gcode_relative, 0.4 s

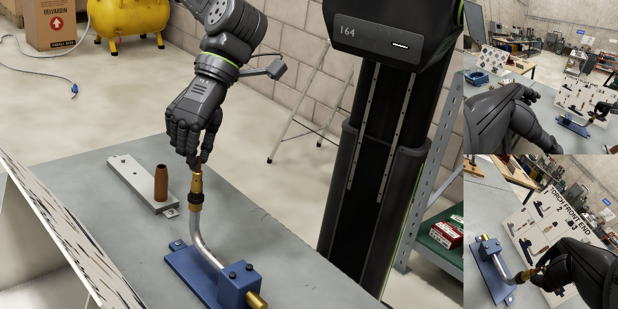R 645 -22 193, 0 0 -100, 99 11 0, 5, tips 13 27 104, 14 50 105, 6 38 59, -8 34 53, -18 34 47. L 398 313 401, 32 -71 -63, -89 -45 6, 81, tips 13 10 103, 18 -89 104, 3 -89 105, -11 -90 102, -24 -88 86. Base. Camera 1141 381 570, -71 -50 -49, -61 79 9

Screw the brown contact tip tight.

T1 G91 G1 X0.5 Y0.1 Z-0.3 A0.0 B0.0 C0.0 S0.0
T1 M100 (thumb) -7.6 7.5 -0.4
T1 M100 (index) 8.6 -7.2 -0.2
T2 G91 G1 X0.5 Y0.2 Z-0.2
